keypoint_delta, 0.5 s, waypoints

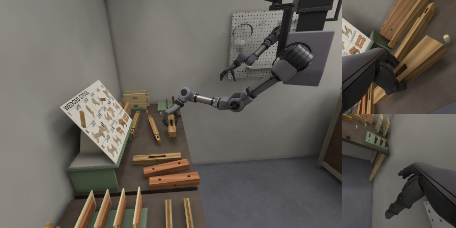R 476 389 1560, 0 100 0, -87 0 50, 96, tips 15 -12 123, 26 105 124, 5 106 125, -16 106 122, -40 102 103. L -28 544 1067, 1 97 -25, 100 0 3, 38, tips 15 -19 124, 23 -71 126, 5 -72 125, -13 -72 122, -32 -66 110. Base. Camera 1416, -2 40 91, 100 5 0

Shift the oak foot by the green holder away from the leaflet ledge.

R500500500t500500500i500500500 L500499500485501500514501501t503466490i499519495m500510497r500504499l500500500 B464459513
